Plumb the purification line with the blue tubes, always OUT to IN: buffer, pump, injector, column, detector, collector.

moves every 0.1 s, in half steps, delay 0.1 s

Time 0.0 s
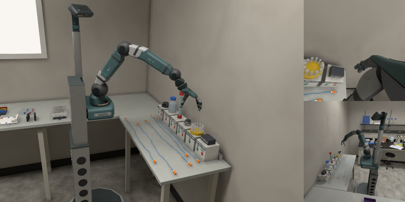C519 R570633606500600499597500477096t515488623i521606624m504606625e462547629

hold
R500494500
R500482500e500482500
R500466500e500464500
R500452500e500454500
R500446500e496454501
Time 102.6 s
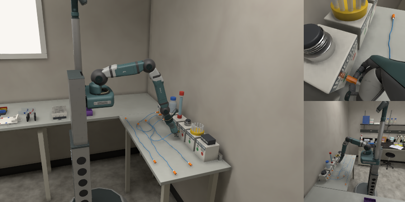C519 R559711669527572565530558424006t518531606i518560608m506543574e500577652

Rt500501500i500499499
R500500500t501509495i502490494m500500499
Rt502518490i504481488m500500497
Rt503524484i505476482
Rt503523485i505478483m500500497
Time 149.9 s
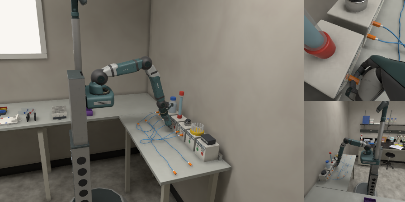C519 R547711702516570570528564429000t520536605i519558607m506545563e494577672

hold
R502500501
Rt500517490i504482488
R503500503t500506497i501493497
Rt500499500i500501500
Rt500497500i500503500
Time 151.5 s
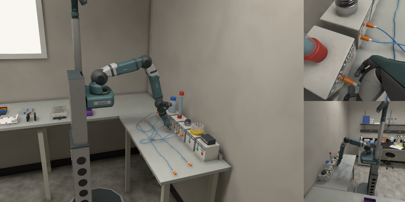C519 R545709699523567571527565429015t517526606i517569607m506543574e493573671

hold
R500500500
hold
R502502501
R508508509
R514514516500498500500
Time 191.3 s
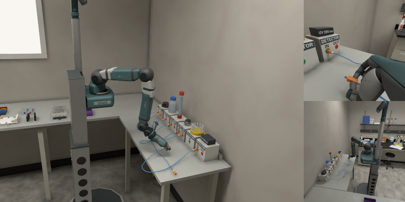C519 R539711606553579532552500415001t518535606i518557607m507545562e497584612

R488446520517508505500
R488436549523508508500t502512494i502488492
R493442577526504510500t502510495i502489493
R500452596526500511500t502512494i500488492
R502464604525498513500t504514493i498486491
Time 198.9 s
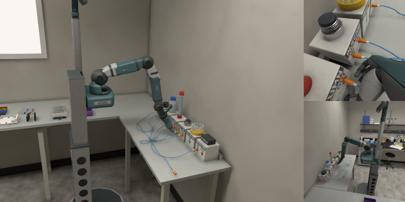C519 R551705684534563570532562428016t517525607i517568608m506544576e496571661

R462446421475470487500
R464458413473470486500
R470468408470474487500
R477476404470476489500
R485482400469478491500
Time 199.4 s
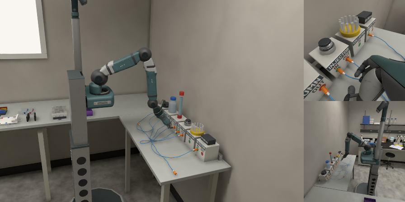C519 R541692662526575561557540428016t517525607i517568608m506544574e492557648

R494486398467478493500
R500492396467478493500
R507494396466480495500
R509496396466480496500
R511498395463478498500
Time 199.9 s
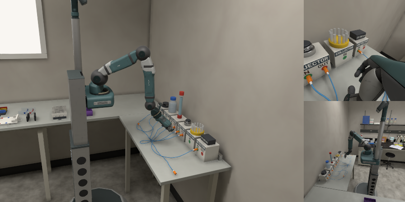C519 R539689635521589542573514433016t517525607i517568608m506544574e490554632

R509498394463478500500
R509498396463478500500
R511498397460476501500
R511500397460476503500
R509502396461478506500
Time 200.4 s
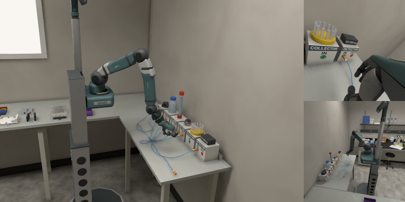C519 R542689607515598513586493449016t517525607i517568608m506544574e488555618

R509502396460478507500
R507504396460476509500
R506510398460476509500
R504518399459476511500
R503526401459476511500
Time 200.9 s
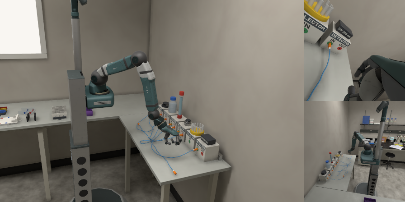C519 R545690579509598480595486473016t517525607i517568608m506544574e486559606

R500538406459476513500
R500554419459474513500
R503572438461472514500
R504578464465472513500
R506570485470476510500
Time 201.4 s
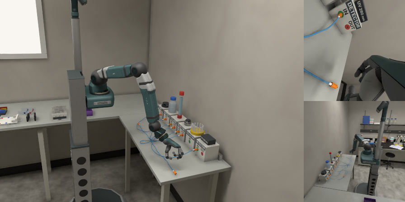C519 R545702555506585448600493501016t517525607i517568608m506544574e487575596

R506550500479482507500
R503524503489490503500
R501506502
hold
hold
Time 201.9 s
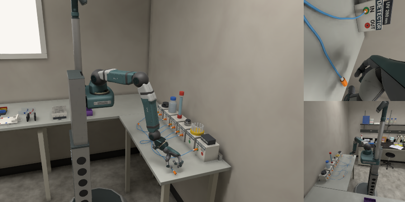C519 R547713553510576435599500515016t517525607i517568608m506544574e489587595

R502518492502502501500
R506536485
R506542487
R504534495
R501520498500500500500
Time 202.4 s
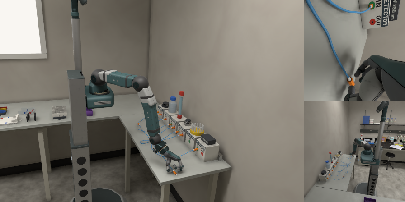C519 R548720550509576436599500514016t517525607i517568608m506544574e489593594

R500506500
hold
Rt501505500i501495500
hold
hold
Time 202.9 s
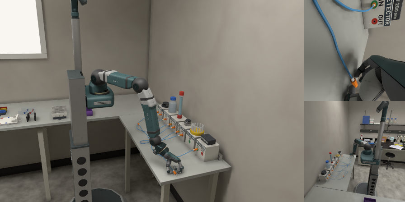C519 R548721550509576436599500514013t517528607i517566608m506544574e489596594

Ri501495500
Ri500495500
Rt500502500
Rt500503500i500495500
Rt501503500
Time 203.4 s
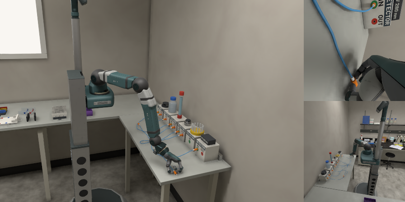C519 R548721550509576436599500514005t517532606i518560608m506544574e489596594

Ri500498500
Rt502508496i502492496m500500499
Rt503517490i504483489m500500497
Rt503524484i505477483
Rm500500497
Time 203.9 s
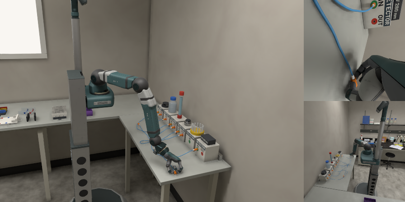C519 R548721550509576436599500514002t518534606i518559608m506544572e489596594

R498498499t503524484i506476482m500500497
R498492499m500500497
R500480500t502523485i505476483m500500497
R500470500t501519487i505480486m500500497
R498462506t500516490i504483489m500500497
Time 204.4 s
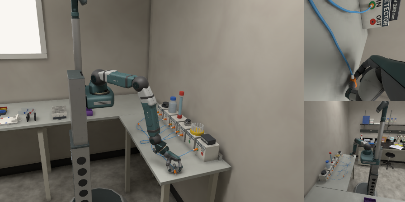C519 R548718550509576436599500514002t520534607i518558608m506544568e489594594

R495460509t499512493i503487492m500500497
R495464511500498500500t499511493i503488492m500500497
R497472510
R499484504m500501498
hold
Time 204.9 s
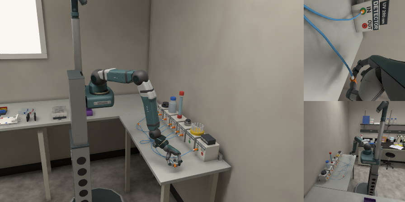C519 R547709553509576436599500515000t517536605i524558608m506544563e489584595

hold
hold
hold
R492496483500504500500t503509496i496488492
R485494465500508500500
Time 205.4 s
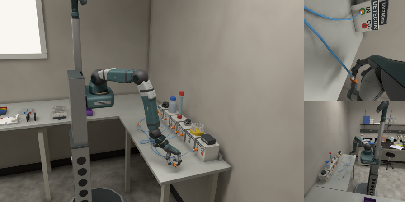C519 R546709551509576436599500514000t516536605i524558608m506545562e488583594

R481492449500510500500
R477492442500510500500
R476490437500512500500
R475490435500512500500
R475492435500512500500
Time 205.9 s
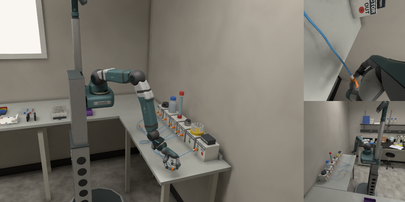C519 R540707536502576436600500503002t518534606i518558608m506545562e483583588

R476492437500512500500
R474492437500512500500
R474490437498512499500
R474490437498510499500
R475488435500510500500
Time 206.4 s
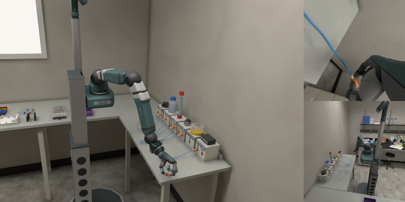C519 R534705519496576435600500493002t518534606i518558608m506545562e478584581

R474486437500510500500
R476482437500510500500
R478478440500510500500
R481472441500508500500
R483464443500508500500
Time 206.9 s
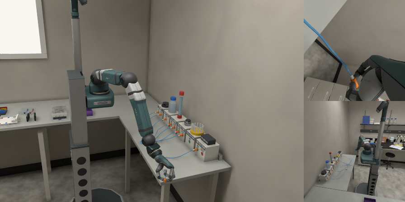C519 R528700505490576436599500485002t518534606i518558608m506545562e473584577

R484458448500508500500
R486452452500506500500
R491448458500504500500
R496442463500504500500
R498438470
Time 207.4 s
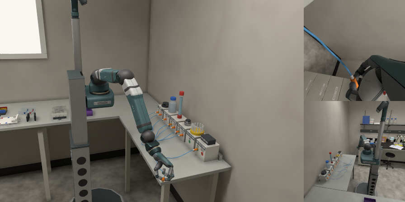C519 R525688492487576437598500479002t518534606i518558608m506545562e469580574

R500434477500502500500
R501436482
R504434485
R507432490
R509432492
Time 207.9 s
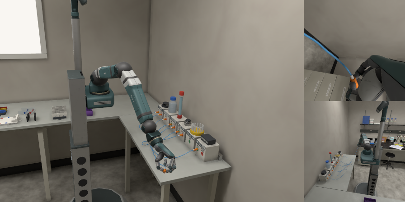C519 R526671487486576437598500478002t518534606i518558608m506545562e466570575

R509434492
R507434491
R507432491
R509432492
R509432492
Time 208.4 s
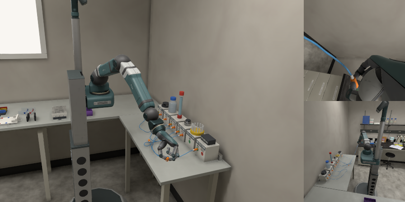C519 R528653484486576437598500478002t518534606i518558608m506545562e463561579

R509436492
R509438492
R506448493
R505460497
R502478499
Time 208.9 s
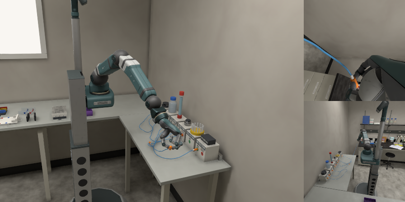C519 R530637483486576437598500478002t518534606i518558608m506545562e462554582

hold
hold
hold
hold
hold
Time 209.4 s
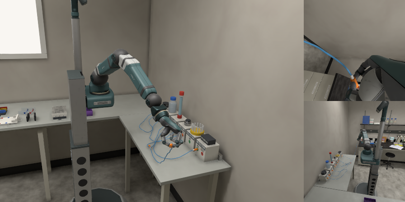C519 R530635482486576437598500478002t518534606i518558608m506545562e461553582

hold
hold
hold
hold
hold
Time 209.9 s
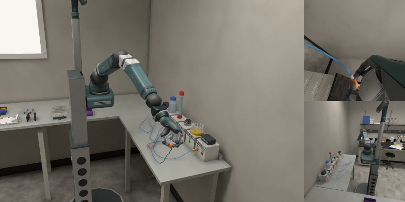C519 R530635483486576437598500478002t518534606i518558608m506545562e461553582

hold
hold
Rt501510496i503487491
hold
hold
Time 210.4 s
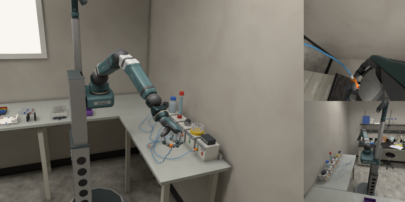C519 R530635482486576437598500478002t519534606i518557608m506545562e461553582

hold
R501498502
R507488510500498500500
R513474520500496500500
R517462530500494500500
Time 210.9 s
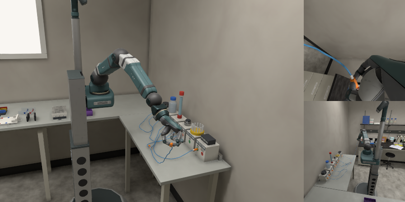C519 R532633484487576437598500480002t519534607i518557608m506545562e461551584

R521456537500494500500
R523456538500494500500
R525456538500494500500
R525456538500494500500t499511495
R525456538500494500500
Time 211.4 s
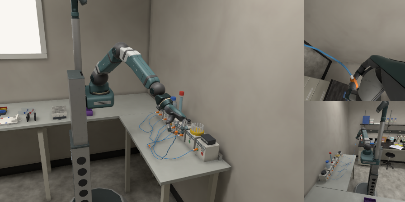C519 R537622493490576436599500485002t519534607i518557608m506545562e461545589

R526456539500492500500
R528456539500492500500
R528458539502494501500
R528458539502494501500
R526458539500492500500
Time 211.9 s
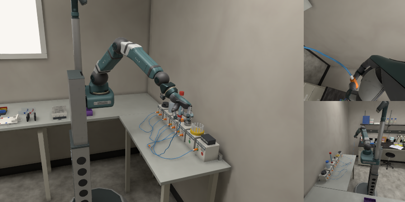C519 R544611503494576436600500491002t518534606i518557608m506545562e460539596

R528458539500492500500
R530460540500492500500
R532460540500492500500
R532462540500492500500
R531462538500492500500
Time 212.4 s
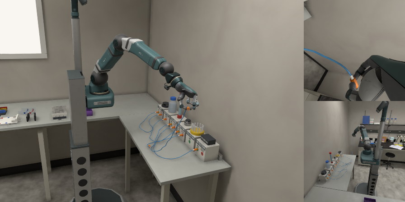C519 R553599515499576435600500499002t518534606i518557608m506545562e460534603

R532462540500492500500
R534462541500492500500
R534462541501492498500
R533464538500492500500
R533464538500492500500
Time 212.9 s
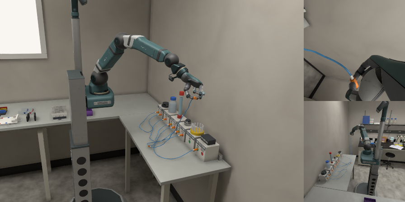C519 R562589525504576435600500506002t518534606i518557608m506545562e461533607

R531470536502492501500
R529474531
R523480523501496498500
R511490513
R505496505500498500500
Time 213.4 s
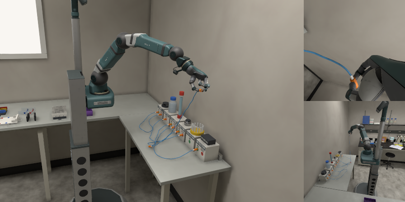C519 R568583532507576436599500511002t518534606i518557608m506545562e463533609

hold
R500500500
hold
hold
hold
hold
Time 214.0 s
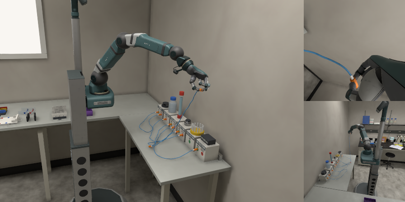C519 R568583532507576436599500511002t518534606i519557608m506545562e463533609

hold
R502498501
R511490499499500498500
R521482500495498495500
R530474498494498490500
R534466497493498488500
R538464498493496490500
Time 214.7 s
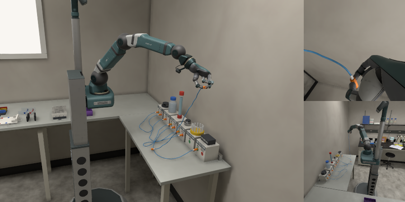C519 R573578532512574434599495512002t518534606i519557608m506545562e464534609

R538466498493496490500
R538468498493498488500
R534470499493498488500
R527474499494498490500
R521480500495498495500
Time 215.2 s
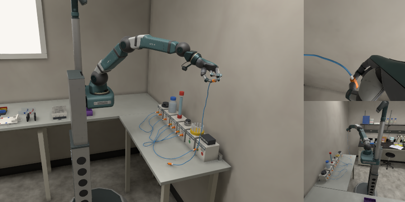C519 R583569531521568429598486515002t518534606i519557608m506545562e469539608

R513488499497498497500
hold
hold
hold
hold
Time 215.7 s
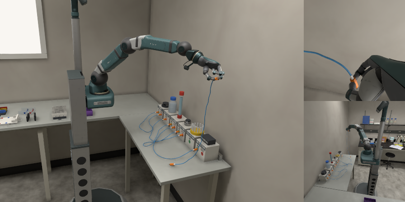C519 R585567531522566428598485516002t518534606i519557608m506545562e470540607

hold
hold
hold
hold
hold
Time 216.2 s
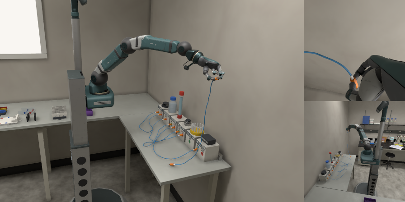C519 R585567531522566428598485516002t518534606i519557608m506545562e470540607

hold
hold
hold
R499498502
R499492512
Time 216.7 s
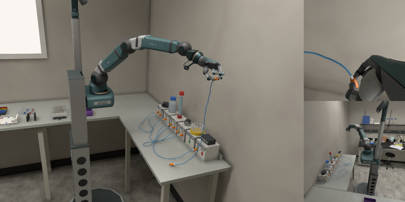C519 R585567531522566428598485516002t518534606i519557608m506545562e470539607

R495482526500498500500
R493472540500496500500
R491468547500494500500
R490466549500494500500t499511495
R491466547500494500500
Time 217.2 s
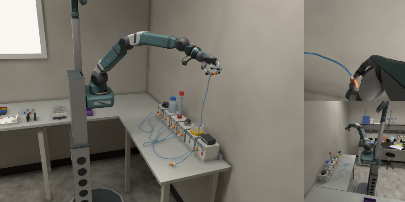C519 R583561540525566429597485520002t518534606i519557608m506545562e465533613

R493466548500494500500
R493468548502494501500
R491470545502494501500
R492472541
R495476534500496500500
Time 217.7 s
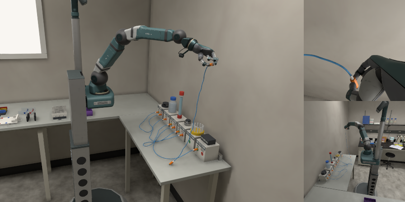C519 R581553551528566430596485524002t517534606i519557608m506545562e461528618

R497484524
R499490512500498500500
hold
hold
hold
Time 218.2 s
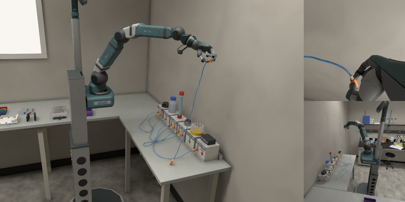C519 R581550556530566431595485526002t517534606i519557608m506545562e459526620

hold
hold
hold
hold
hold
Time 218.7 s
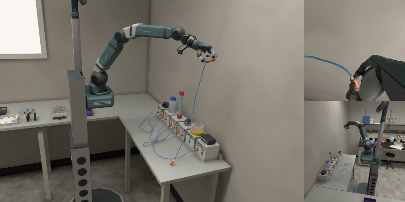C519 R581550556530566431595485526002t517534606i519557608m506545562e459526620

R508496509500498500500
R518490518500496500500
R524486524498494499500
R526486526499494498500
R521486522
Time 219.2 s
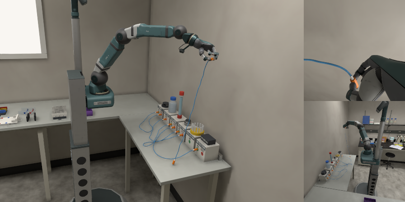C519 R585547560532565432594484530002t517534606i519557608m506545562e461528620

R517488519501496498500
hold
hold
hold
hold
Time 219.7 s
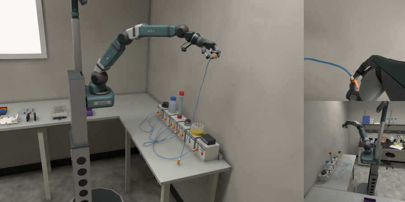C519 R588546562534565432594484531002t517534606i519557608m506545562e463529621

hold
hold
hold
hold
hold
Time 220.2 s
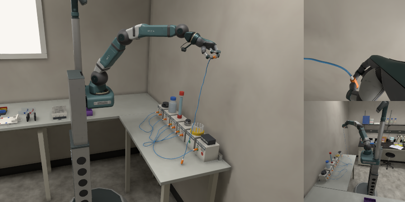C519 R588546562534565432594484531002t517534606i519557608m506545562e463529621

hold
hold
hold
hold
hold
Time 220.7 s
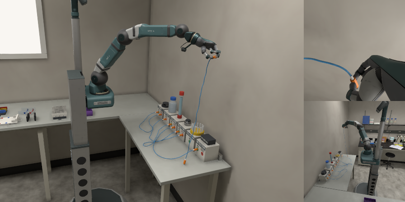C519 R588546562534565432594484531002t517534606i519557608m506545562e463529621

hold
hold
hold
hold
hold
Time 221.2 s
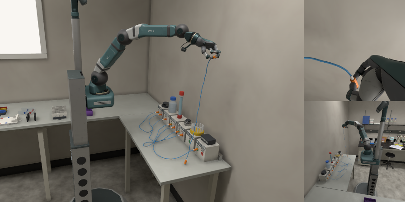C519 R588546562534565432594484531002t517534606i519557608m506545562e463529621

hold
hold
R477506493501502504500
R453514483503504511500
R430518476504506514500
R421522471504508516500
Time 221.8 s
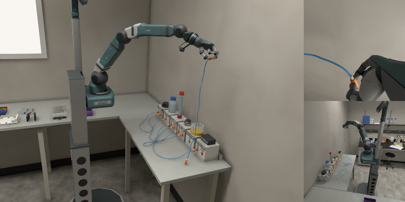C519 R583548561530567432595487529002t517534606i519557608m506545562e460527621

R418524468506510516500t501513494i503485489
R418526468506510516500t501516492i504483487
R418530468506510516500t502518490i504481485
R418532468508510517500t502521489i504479483
R419536469508510517500t503523486i505477480
